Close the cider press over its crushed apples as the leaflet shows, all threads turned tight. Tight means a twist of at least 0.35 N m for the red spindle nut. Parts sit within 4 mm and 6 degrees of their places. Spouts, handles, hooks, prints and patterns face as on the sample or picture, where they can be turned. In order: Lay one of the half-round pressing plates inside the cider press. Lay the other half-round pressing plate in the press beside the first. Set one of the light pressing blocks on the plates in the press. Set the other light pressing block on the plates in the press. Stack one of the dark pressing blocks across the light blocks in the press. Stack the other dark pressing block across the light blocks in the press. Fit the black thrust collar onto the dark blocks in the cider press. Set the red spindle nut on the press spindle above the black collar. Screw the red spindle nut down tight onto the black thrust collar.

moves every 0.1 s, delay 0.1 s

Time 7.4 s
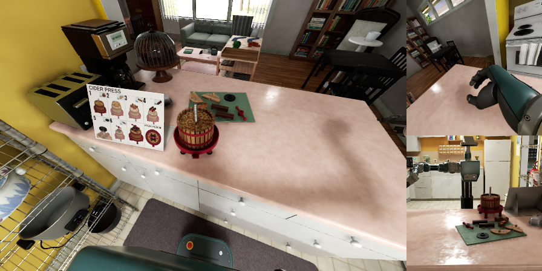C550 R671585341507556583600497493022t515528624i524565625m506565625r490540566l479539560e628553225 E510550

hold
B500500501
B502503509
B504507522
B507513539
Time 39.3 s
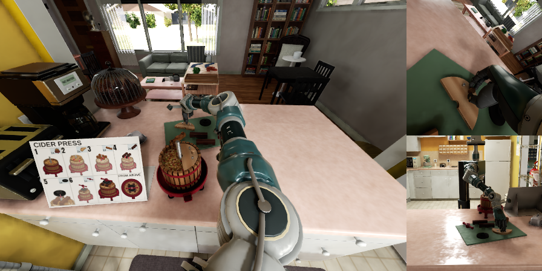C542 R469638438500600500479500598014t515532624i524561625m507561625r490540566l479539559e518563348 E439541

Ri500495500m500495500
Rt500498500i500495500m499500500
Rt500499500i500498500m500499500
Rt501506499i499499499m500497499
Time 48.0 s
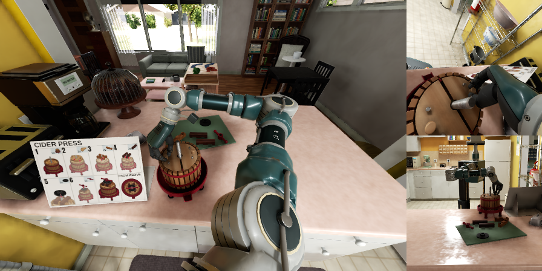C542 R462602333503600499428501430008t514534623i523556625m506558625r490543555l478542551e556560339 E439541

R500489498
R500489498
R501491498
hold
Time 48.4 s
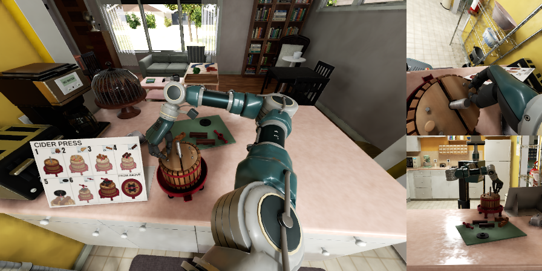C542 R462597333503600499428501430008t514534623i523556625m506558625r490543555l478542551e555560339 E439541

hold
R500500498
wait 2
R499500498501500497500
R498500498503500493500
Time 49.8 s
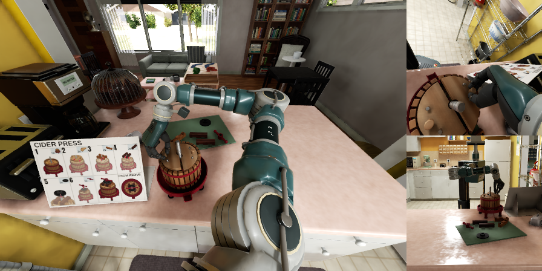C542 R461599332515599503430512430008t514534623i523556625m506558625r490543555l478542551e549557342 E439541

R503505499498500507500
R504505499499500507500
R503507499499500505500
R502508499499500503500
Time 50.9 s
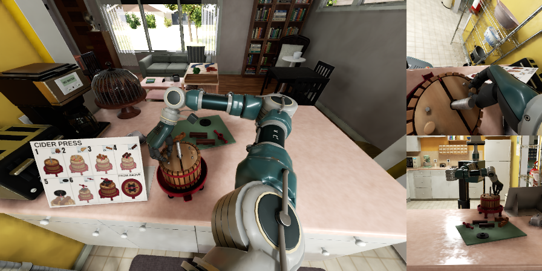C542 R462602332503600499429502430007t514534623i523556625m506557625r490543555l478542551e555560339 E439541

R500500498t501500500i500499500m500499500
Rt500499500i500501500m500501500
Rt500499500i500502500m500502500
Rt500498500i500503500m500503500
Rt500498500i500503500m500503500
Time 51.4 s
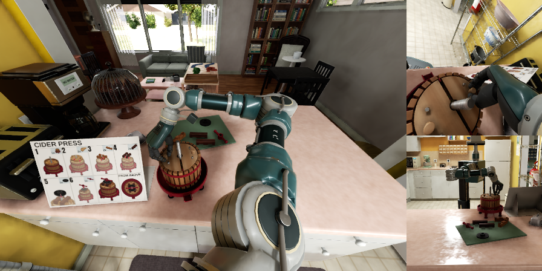C542 R462602332503600499429502430011t515532624i524558625m506559625r490543555l478542551e555560339 E439541

hold
R500499499t500500499
R500492499t500501500
R500482499i500503500m500502500r500499502l500499501
R500469498t500500501r500498504l500498504
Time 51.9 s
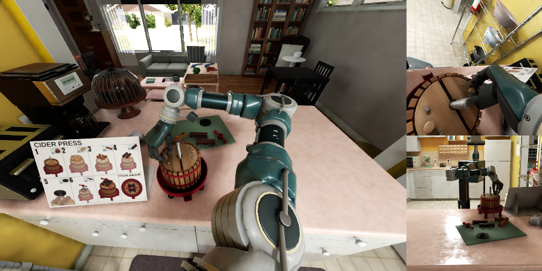C542 R462600332503600499429502430015t515531623i524560625m506562625r490543555l478542551e555560339 E439541

R500458499t500497501i500505500m500504500r501497505l501497504
R499452502501498501500t500491500i500509500m500508500r500498506l501498505
R499456508501495501500m500508500l501500503
R499486520502490503500l500500503
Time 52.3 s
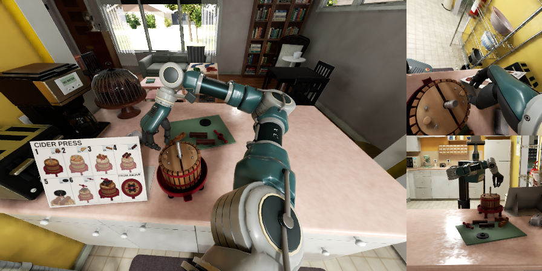C542 R462583333502600500430502429026t515526624i524568625m506568625r490540562l478539556e553558340 E439541

R499518532503484504500r500500502l500500503
R500538540503481505500r500500502l500500502
R500541541503480506500r500500502l501500502e487496504
R500542540503481506500r500500502e484495505
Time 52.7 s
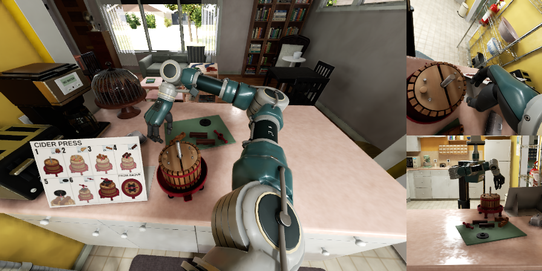C542 R461589347496600503447500415034t515523624i524571625m506571625r490540565l478539559e548556342 E439541

R499541540503481506500e478494507
R499541540503481507500e472496509
R499540540502480507500
R500542539502480507500
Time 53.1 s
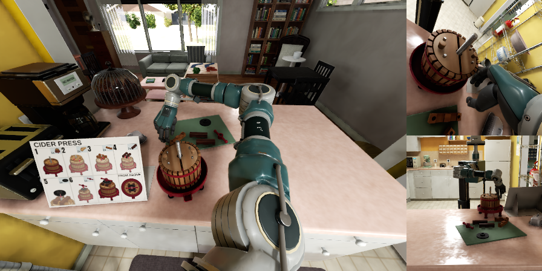C542 R460605364486599504472499404034t515522624i524571625m506571625r490540566l479539560e540554345 E439541

R500543537502481507500
R500544528502483506500
R500542518502486505500
R500533508501490503500
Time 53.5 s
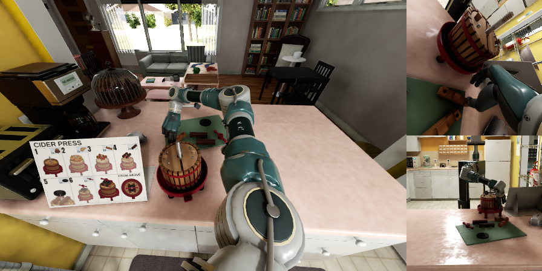C542 R459623378477597500497499400034t515522624i524571625m506571625r490540566l479539560e526557347 E439541

R501522503501494502500
R501511500501497501500
hold
hold
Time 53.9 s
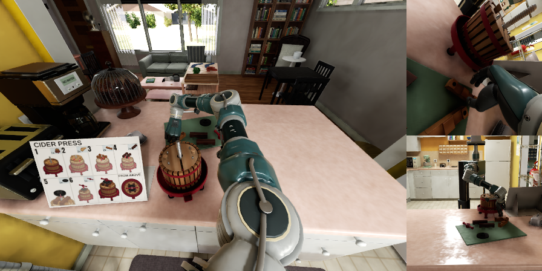C542 R459631380474597499504500400034t515522624i524571625m506571625r490540566l479539560e519561348 E439541

hold
R505504500500500500500
R509509502
R513513503
R514514503
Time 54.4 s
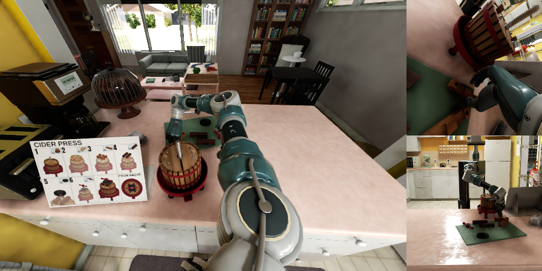C542 R461633381474597499505500400034t515522624i524571625m506571625r490540566l479539560e520562348 E439541

R513514502
R511513500t500502500i500497500m500498500
R506512499t500504500i500495500m500495500
R503511499i500495500
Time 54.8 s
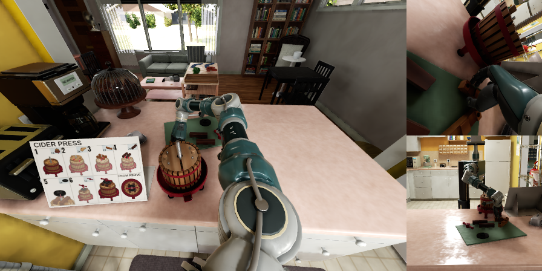C542 R466639382474597499504500400033t515523624i524571625m506571625r490540566l479539560e521564348 E439541

Rt500503500i500495500m500495500
R500502498t500503501i500495500m500495500
Ri500495500m500495500
R501500498t500498500i500495500m501500500
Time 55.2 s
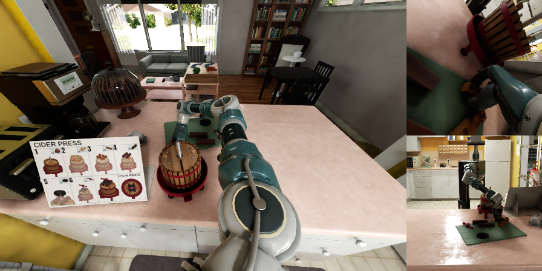C542 R466642382474597499504500400024t515526624i524564625m506565625r490540566l479539560e520566348 E439541

R501500498t501506498i499497499m500498499
R501495498t502517495i499494498m500494497r500500497l500500498
R500489498t503527491i498491496m499489495
R500481498i498488496m499488495r500500497l501500497
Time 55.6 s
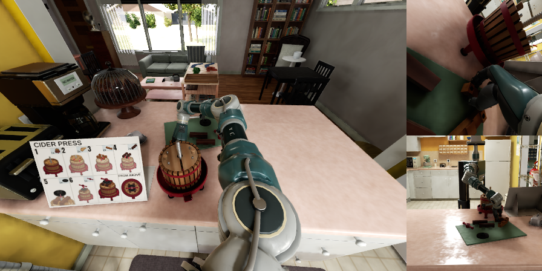C542 R466641382474597499504500400021t515527624i524562626m506564625r490540566l479539559e521565348 E439541

R500478498t502524492m499487495r500500497l501501497
R501479498i498487495r500500497
R501485498m500488495r500500497l500500498
R500492498r500500497l500500498
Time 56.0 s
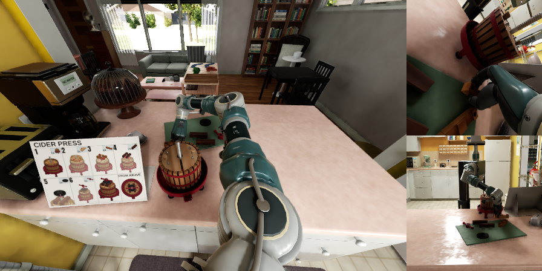C542 R466633382474597499504500400019t515529624i523563625m506563625r490540561l479540556e523563348 E439541

hold
Ri499488496r500501497l500501498
hold
R501499498
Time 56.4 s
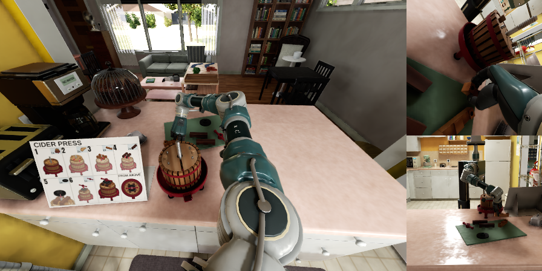C542 R466631382474597499504500400019t515528624i523562625m507563625r490540559l479540554e524562348 E439541

R501492497r500501499l500501498
R502483496500499501500
R502470494500498501500
R504460491500498501500r499501499
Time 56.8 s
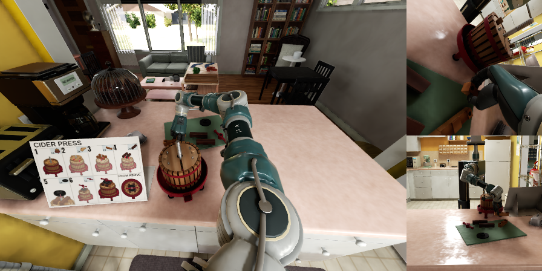C542 R466628381474597499505500400019t515528624i524562625m507563625r490541557l478541551e525561347 E439541

R506453482500497501500e520485497
R510453473499497502500
R513458464499496502500
R516463459499496502500
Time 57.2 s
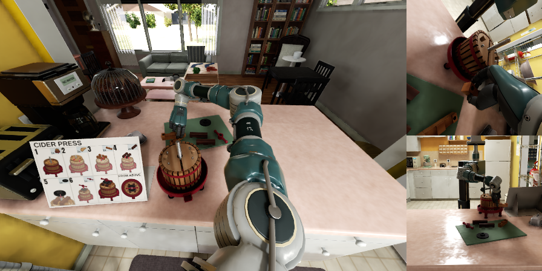C542 R469610375472596498509500400019t515528624i524562625m507563625r490542556l478542551e535556346 E439541

R516465456499496501500
R516466456499497501500
R515466455499496501500
R516466455498496502500
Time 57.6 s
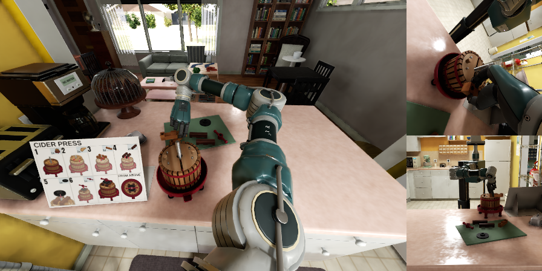C542 R475595359471595496514500401019t515528624i524562625m507563625r489542556l478542551e549558342 E439541

R516465456498496502500
R516466456498497501500
R515467457499497501500
R514471460499496501500
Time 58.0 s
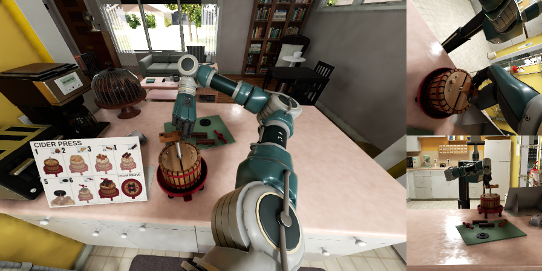C542 R481581342469595494519500402019t515528624i524562625m507563625r489542556l478542551e558560338 E439541

R511490470499497501500
R506512481498498501500e510509493
R503528492e509510493
R500534499e509508494
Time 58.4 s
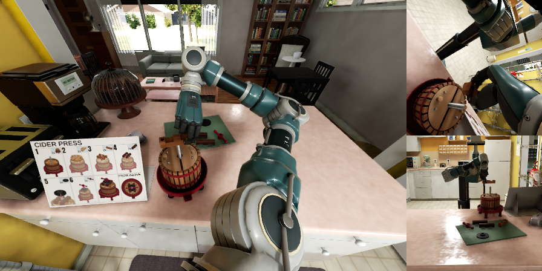C542 R486576330468594492523499403019t515528624i524562625m507562625r489542556l478542551e562562335 E439541

R499536502e506506495
R499535501e505505496
R500529501e506502496
R500521500e504502497
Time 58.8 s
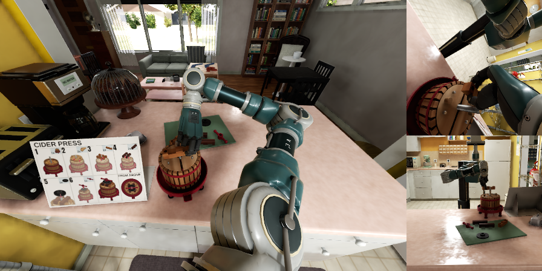C542 R486590330468594491523498403019t515528624i524562625m507562625r489542556l478542551e565565333 E439541

R500511499e501502499
R500504499e500499500
Re502499499
hold
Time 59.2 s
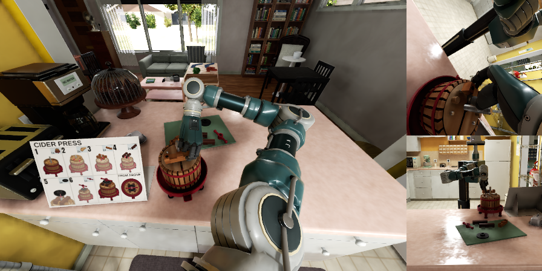C542 R486596330468594491523498403019t515528624i524562625m507562625r489542556l478542551e566566332 E439541

hold
R499503501499498501500
R498506503498496502500
R498507502498496502500
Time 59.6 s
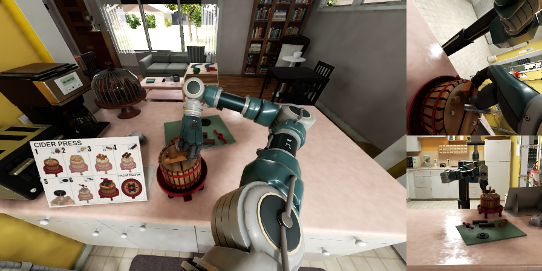C542 R485596331467594490524498403019t515528624i524562625m507562625r489542556l478542551e566565332 E439541

R499506500
R500505498
R500505498
R500506498t501525491r500501500
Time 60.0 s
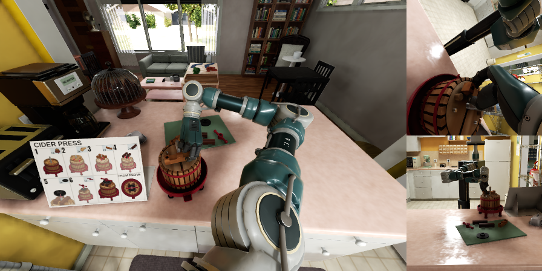C542 R485599332466593487527497404019t515528624i524562625m507562625r489542556l478542551e565565333 E439541

R500505499
R500505499
R500505499
hold
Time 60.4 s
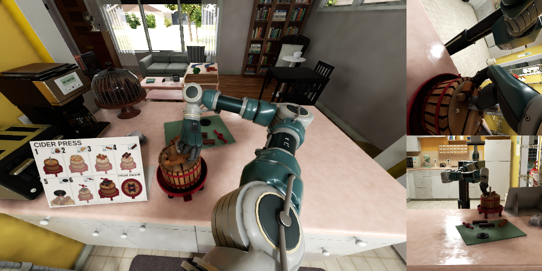C542 R485601332466593487527497404019t515528624i524562625m507563625r490543556l478542551e565565333 E439541

R501502498
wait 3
R500501498t501513497i499494499m499494498
R500500498t500499500i500499500m500499500
Ri500501500m500501500
Rt500499500i500502500m500502500
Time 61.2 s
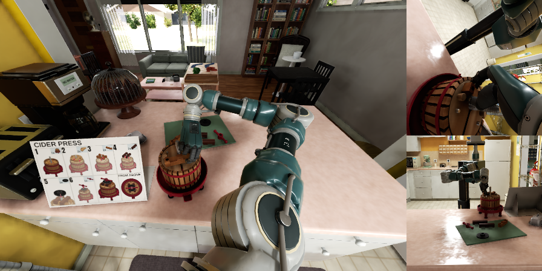C542 R485601331466593487527497404022t514526624i524563625m506563625r490543556l478542551e565565333 E439541

Rt500499500i500503500m500503500
Rt500498500i500503500m500503500
hold
R500499499i500503500m500502500r500499502l500499501
R500492499t501500500m500502500r500498504l501497503
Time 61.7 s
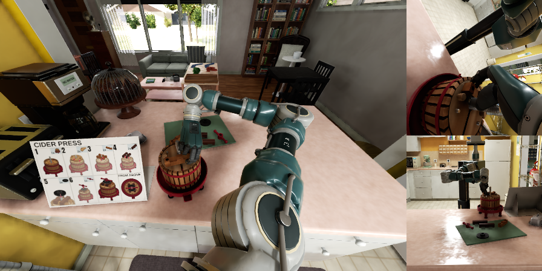C542 R485601331466593487527497404027t514524624i524566625m507567625r490543556l478542551e565565333 E439541

R500483499r500499503l501498505
R500470498r500499506l501499503
R499460499t500498500i499503500m500503500l500500502
R498455504500504500500r500499505l500500502
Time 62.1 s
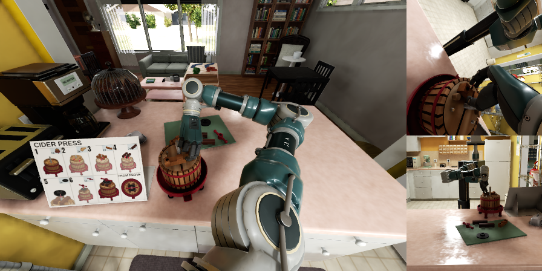C542 R485594331466593487527497404029t515524624i524568625m507569625r490541560l478539555e565564333 E439541

R496459509500509499500
R494473516500514498500i500501500l501500502
R492489520500517497500r500500501l501500502
R491499523500520496500
